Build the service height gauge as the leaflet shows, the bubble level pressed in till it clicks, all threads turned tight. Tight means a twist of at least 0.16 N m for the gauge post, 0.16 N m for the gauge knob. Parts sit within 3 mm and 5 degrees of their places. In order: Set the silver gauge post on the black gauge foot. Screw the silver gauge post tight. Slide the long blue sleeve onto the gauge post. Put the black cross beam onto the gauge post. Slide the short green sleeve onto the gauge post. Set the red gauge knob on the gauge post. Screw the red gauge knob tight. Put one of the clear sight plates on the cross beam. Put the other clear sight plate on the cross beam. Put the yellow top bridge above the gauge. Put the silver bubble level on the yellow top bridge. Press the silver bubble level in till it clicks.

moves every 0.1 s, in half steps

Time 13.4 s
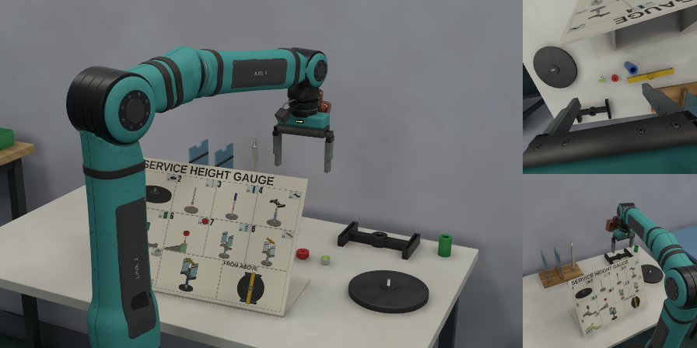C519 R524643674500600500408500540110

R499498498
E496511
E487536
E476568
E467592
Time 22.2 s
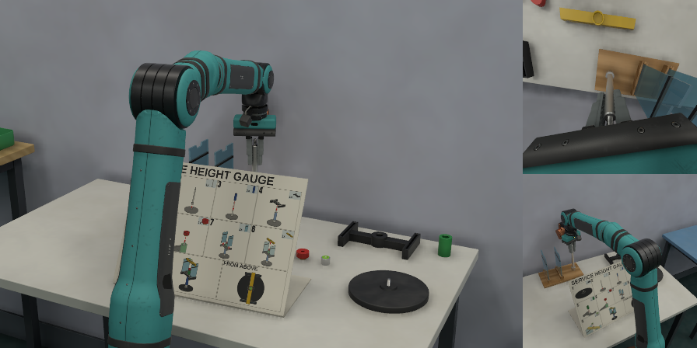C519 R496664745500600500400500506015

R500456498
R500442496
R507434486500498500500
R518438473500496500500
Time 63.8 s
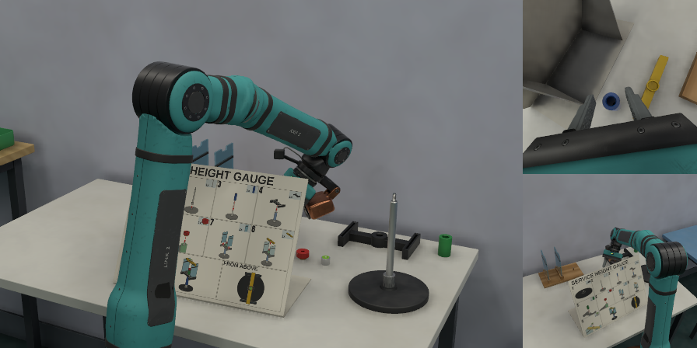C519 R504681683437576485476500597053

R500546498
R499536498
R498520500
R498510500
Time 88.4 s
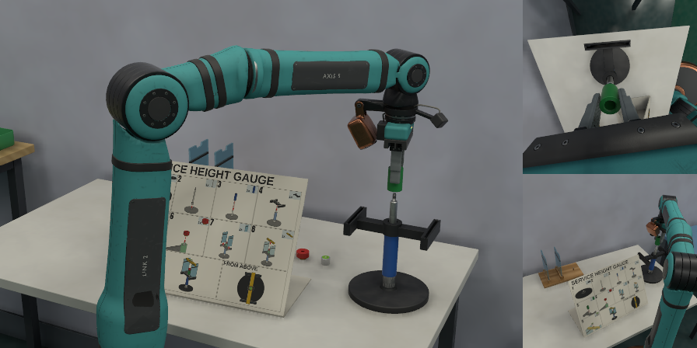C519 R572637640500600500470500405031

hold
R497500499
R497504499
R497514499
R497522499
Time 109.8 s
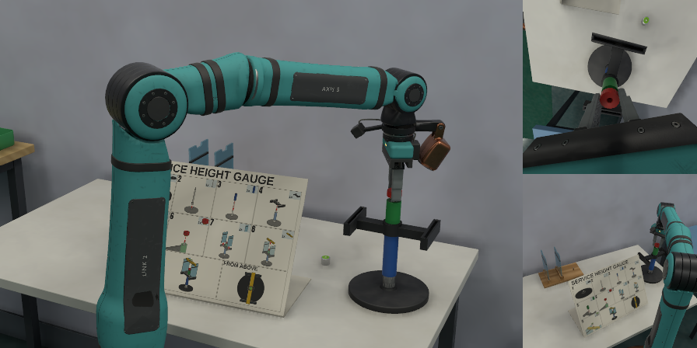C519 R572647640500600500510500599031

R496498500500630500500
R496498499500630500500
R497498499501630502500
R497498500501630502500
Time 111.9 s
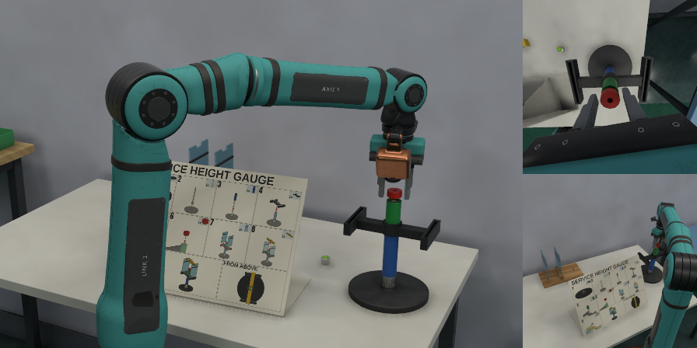C519 R571647640500600500598500482044

R498498499500372500500
R498496498500370500500
R496496498500370498500
R498498499501370498500
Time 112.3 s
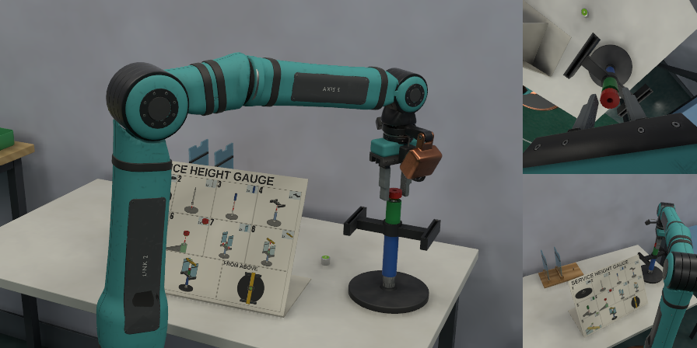C519 R571647640500600500583500556044

R497498501501370498500
R497498500500370500500
R497496500500370500500
R496496497500370500500
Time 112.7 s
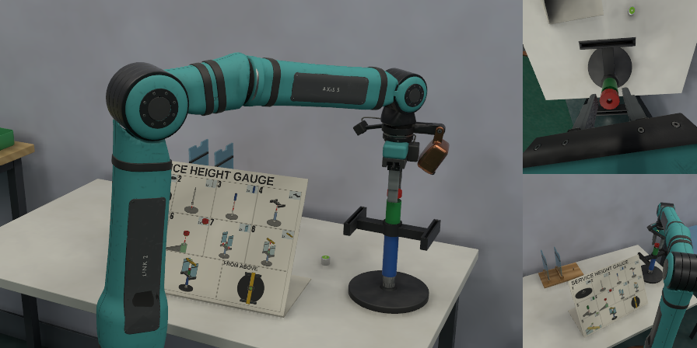C519 R571647640500600500519500598044

R498496499500370500500
R498498498500370500500
R498498500500370500500
R498498499502370501500
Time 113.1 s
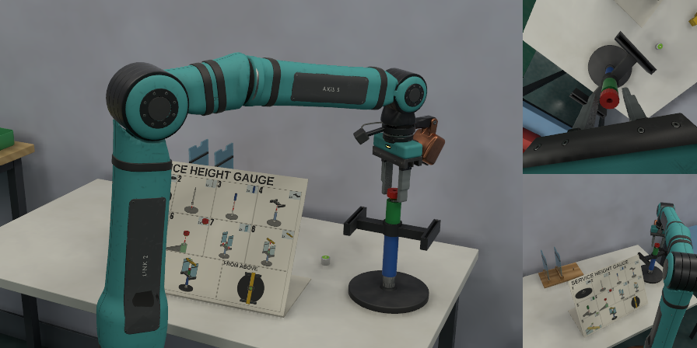C519 R571647640500600499445500583044

R498496499502372501500
R497496497500372500500
R497496497500370500500
R497498499502370499500
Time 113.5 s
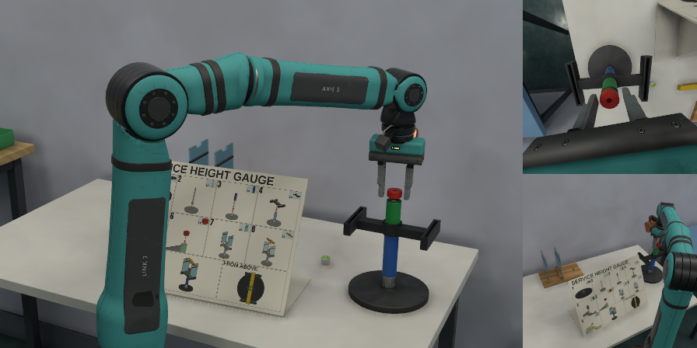C519 R571647640500600499402500521044

R497498499502370499500
R498498500500370500500
R498496498500370500500
R498498499500370500500
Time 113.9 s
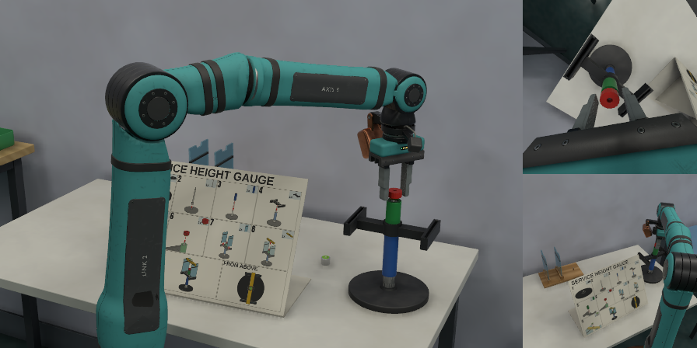C519 R571647640500600500416500446044

R498498499500370500500
R496498499500370500500
R497496500500378500500
R497496499500414500500
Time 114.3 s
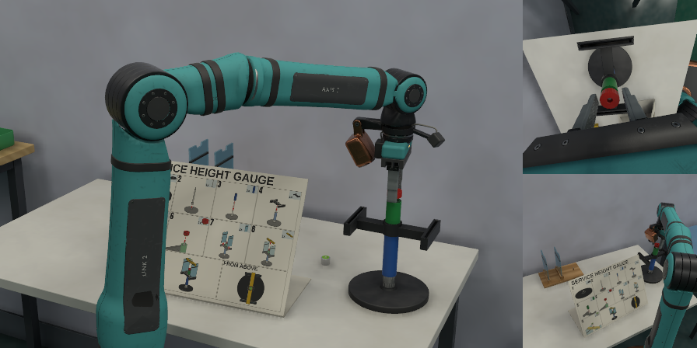C519 R571647640500600500475500403044

R497496499500456500500
R498498498
hold
hold
R498498498500500500460
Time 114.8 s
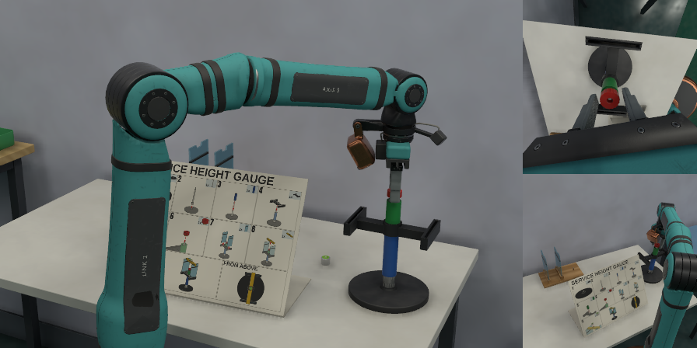C519 R571647640500600500486500401044

R498496498500500500460
R498496498500500500465
hold
R498496498500508500500
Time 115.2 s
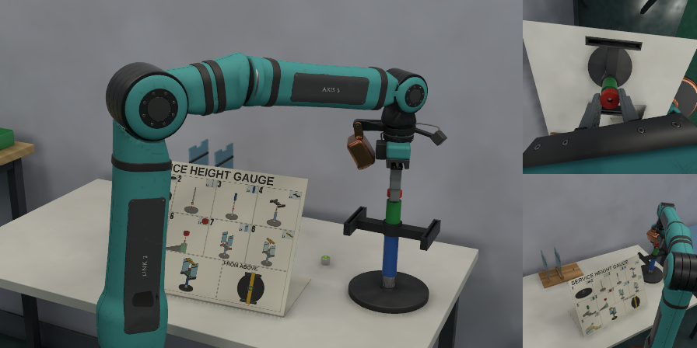C519 R571647640500600500486500401030

R498496500500542500500
R498496500500584500500
R498498498500616500500
R497498499500628500500
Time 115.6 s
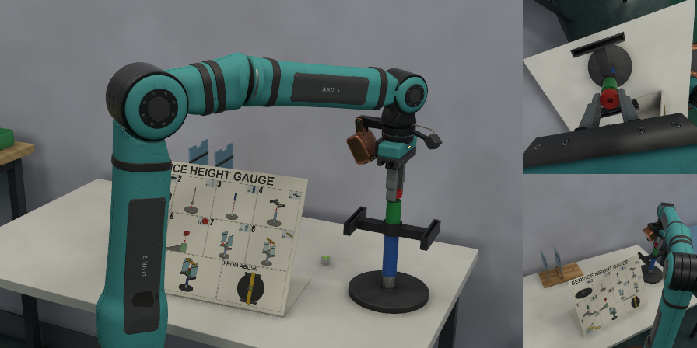C519 R571647640500600500442500419030

R497498499500630500500
R497498500500630500500
R497498498500630500500
R496498498500630500500
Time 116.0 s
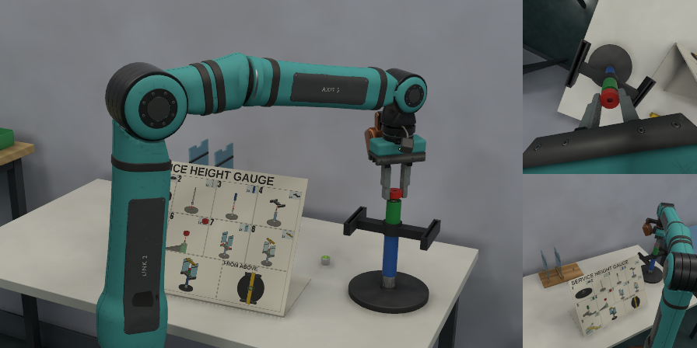C519 R572647640500600500401500483030

R496498499500630500500
R496498500500630500500
R496498499500630500500
R497498499501630502500
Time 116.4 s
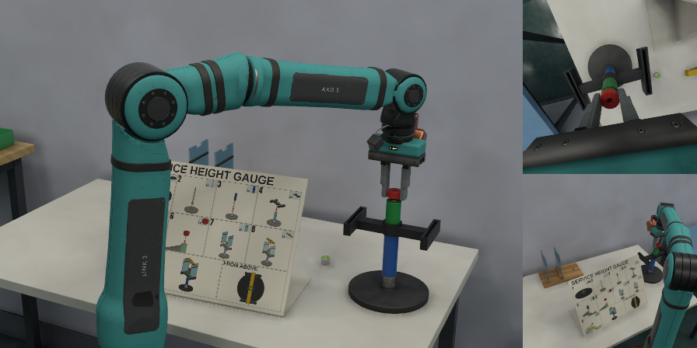C519 R571647640501600500418500557030

R497498499501630502500
R497498500500630500500
R496498499500630500500
R496498498500630500500
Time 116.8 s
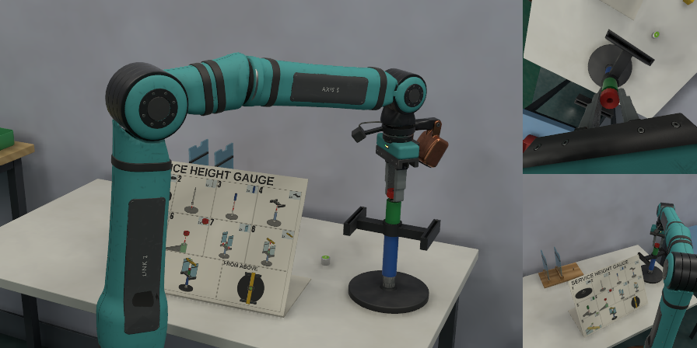C519 R572648640500600500482500598030

R496498499502630501500
R496498500500630500500
R496498500500630500500
R497498499500630500500
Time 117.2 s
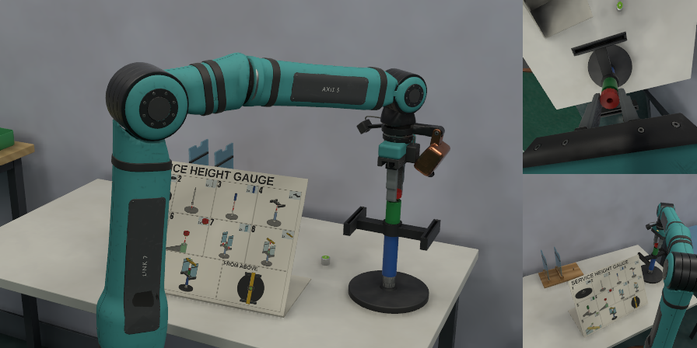C519 R571648640500600499556500583030

R497498499502630499500
R497498500500630500500
R497498500500630500500
R497498501500630500500
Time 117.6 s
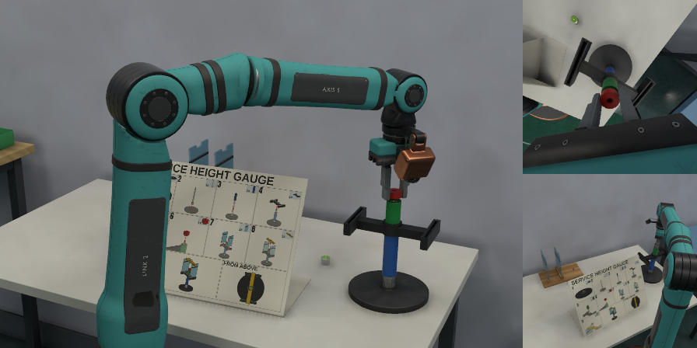C519 R571648640500600500598500520030

R496498499500630500500
R498498500500624500500
R498498498500588500500
hold
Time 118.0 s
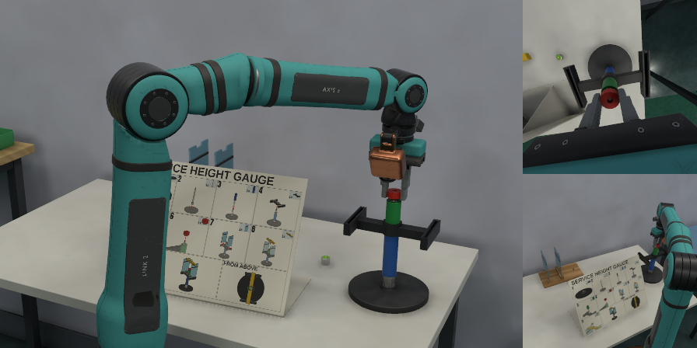C519 R571648640500600500590500456030

R497498499
hold
hold
R497498499502500499513
hold
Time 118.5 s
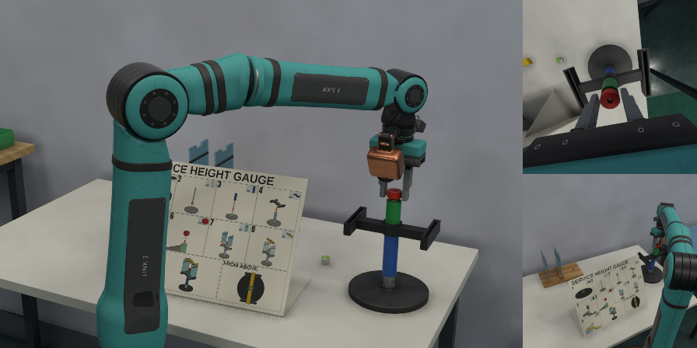C519 R571648640500600500589500454043

hold
hold
R497496499500476500500
R497496499499436498500
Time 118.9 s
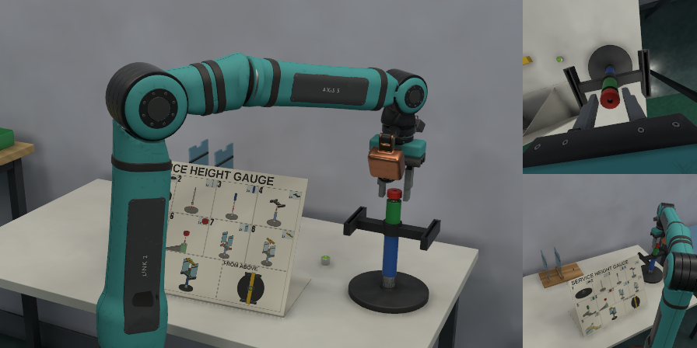C519 R571648640500600500592500460043

R497496499499396498500
R497498499499376498500
R498498498500370500500
R498498500500370500500
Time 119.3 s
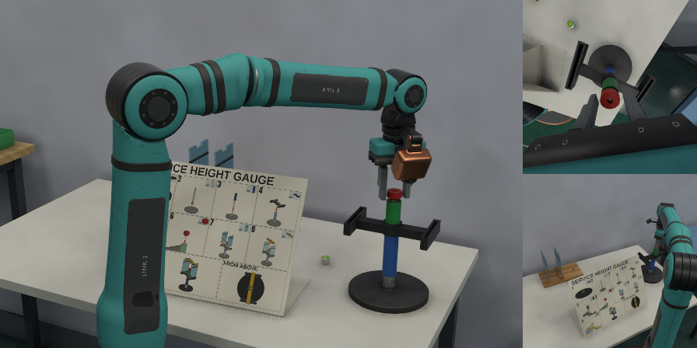C519 R571648640500600500595500530043

R498496500500370500500
R496496498500370500500
R497496498500370500500
R496498499500370500500
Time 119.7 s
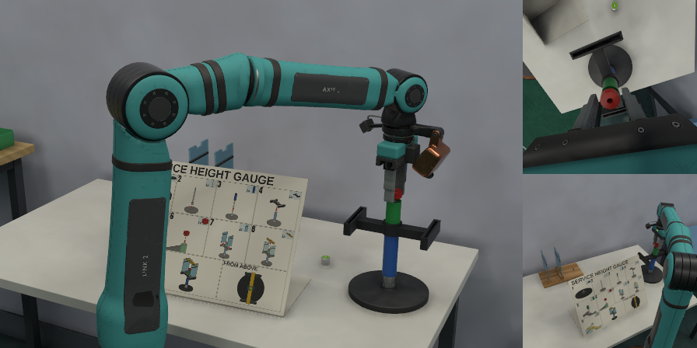C519 R571648640499600500547501588043

R497498499502370499500
R497498499502370499500
R498496498502372500500
R498496498500372500500
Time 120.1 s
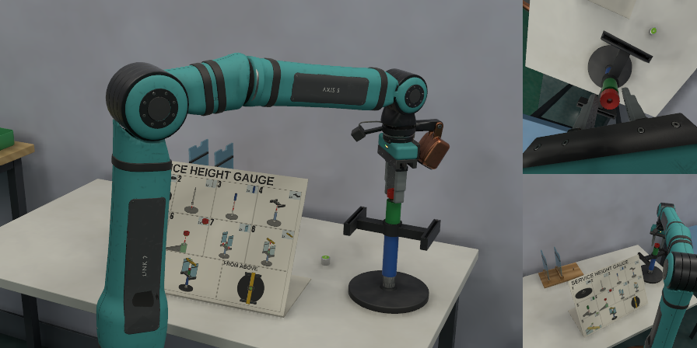C519 R571648640500600500472500596043

R498498500500370498500
R498498499501370498500
R498498499500370500500
R499496499500370500500
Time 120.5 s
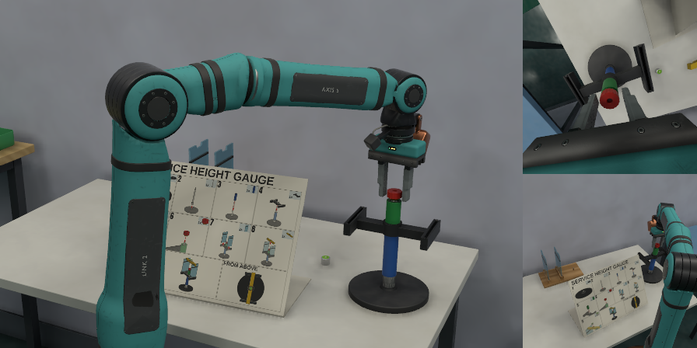C519 R571648640500600500412500548043

R497498499500370500500
R497496499500370500500
R496496499500370500500
R498496498500370500500
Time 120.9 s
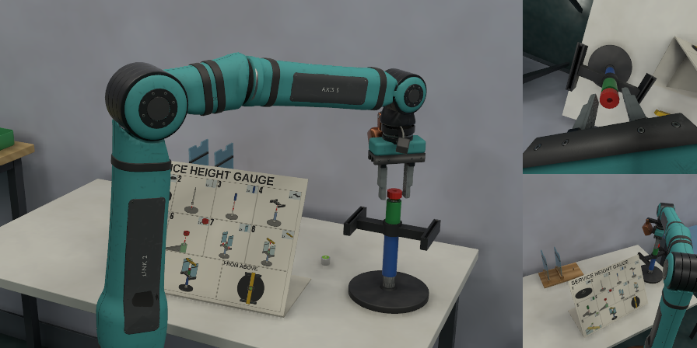C519 R571648640500600500404500473043

R498498500500370500500
R498498499500370500500
R498498499500370500500
R499498499500370500500
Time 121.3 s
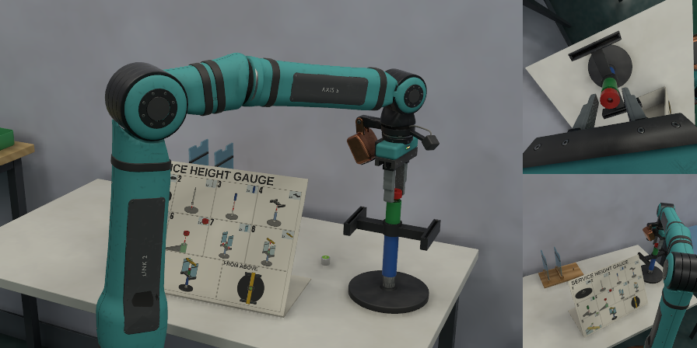C519 R571648640500600500451500413043

R497498500500394500500
R497498499500436500500
hold
R498496498
